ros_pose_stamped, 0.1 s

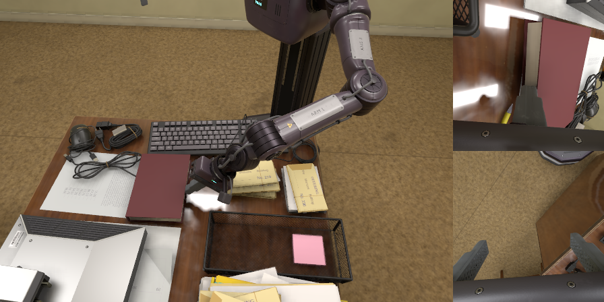R 443 -319 310, 0 0 -100, 0 100 0, 110. L 674 249 36, 48 -48 -73, 52 -51 68, 0. Camera 933 691 790, -43 -48 -76, -75 66 1
right_pose: {position: {x: 0.4427, y: -0.3190, z: 0.3097}, orientation: {x: 0.000, y: -1.000, z: 0.000, w: 0.001}}
right_gripper: {position: 0.1100}
left_pose: {position: {x: 0.6741, y: 0.2494, z: 0.0359}, orientation: {x: 0.859, y: 0.359, z: 0.140, w: 0.338}}
left_gripper: {position: 0.0000}

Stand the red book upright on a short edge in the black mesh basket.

right_pose: {position: {x: 0.4426, y: -0.3191, z: 0.3097}, orientation: {x: 0.000, y: -1.000, z: 0.000, w: 0.001}}
left_pose: {position: {x: 0.6770, y: 0.2468, z: 0.0460}, orientation: {x: 0.844, y: 0.353, z: 0.155, w: 0.373}}
left_gripper: {position: 0.0240}
